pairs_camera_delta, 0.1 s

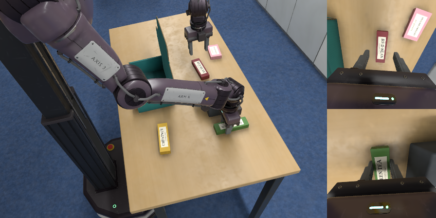R 244 68 998, 11 62 78, -21 -75 63, 39. L 159 -267 1155, 11 62 78, 95 -29 9, 62. Base. Camera 860, -11 -62 -78

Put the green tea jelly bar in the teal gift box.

R: position x=-1 y=-7 z=-8 rotation rx=+0.1 ry=+0.1 rz=-0.2 grip=-38 | L: position x=+0 y=+0 z=+0 | base forward=+0 left=+0 turn_left=+0.0
